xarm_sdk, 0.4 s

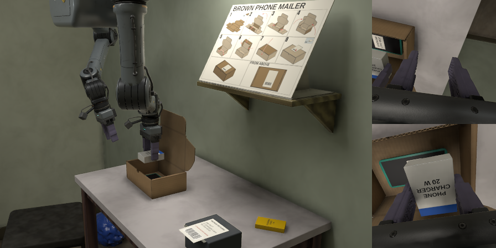R 232 45 111, 0 0 -100, 0 100 0, 60. L 126 189 162, 26 -8 -96, 1 100 -8, 50. Base. Camera -397 -1261 616, 50 83 -25, 86 -52 0
right.set_servo_cartesian([231.7, 45.4, 111.1, 179.9, 0.0, -180.0])
right.set_gripper_position(541)
left.set_servo_cartesian([125.6, 189.3, 161.9, -175.0, 14.8, -179.1])
left.set_gripper_position(450)
base.move(0.0, 0.0, 0.0)

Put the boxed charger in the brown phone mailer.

right.set_servo_cartesian([230.8, 45.3, 58.3, 179.9, 0.0, -179.9])
right.set_gripper_position(520)
left.set_servo_cartesian([125.7, 189.4, 161.9, -175.0, 14.8, -179.1])
